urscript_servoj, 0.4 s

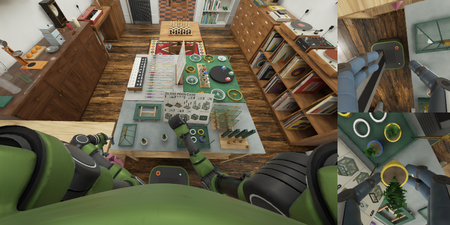R joints -33 -4 108 -35 -85 -119, 441 -61 185, 0 1 -100, -86 51 0, 40, tips 0 -29 145, 12 29 146, -12 28 146. L joints 58 -17 126 34 -101 118, 255 411 215, -14 -6 -99, 96 -26 -12, 55, tips 0 37 145, 12 -36 146, -12 -35 146. Torso joints 816. Base. Camera 99 4 986, 51 3 -86, 5 -100 0
servoj([-0.5765, -0.0621, 1.8811, -0.6112, -1.4770, -2.0761]) # right
rq_move(174) # right
set_thumb([0.000, -0.029, 0.145]) # right
set_index([0.012, 0.029, 0.146]) # right
set_middle([-0.012, 0.028, 0.146]) # right
servoj([1.0184, -0.3034, 2.2041, 0.5921, -1.7593, 2.0554]) # left
rq_move(144) # left
set_thumb([0.000, 0.037, 0.145]) # left
set_index([0.012, -0.036, 0.146]) # left
set_middle([-0.012, -0.035, 0.146]) # left
set_torso([0.816])
set_base([0.000, 0.000, 0.0000])

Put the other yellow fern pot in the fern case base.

servoj([-0.3099, -0.0892, 1.9562, -0.6602, -1.6096, -1.9928]) # right
rq_move(203) # right
set_thumb([0.000, -0.018, 0.142]) # right
set_index([0.012, 0.019, 0.144]) # right
set_middle([-0.012, 0.019, 0.144]) # right
rq_move(143) # left
set_middle([-0.012, -0.036, 0.146]) # left
set_base([0.000, 0.000, 0.0001])
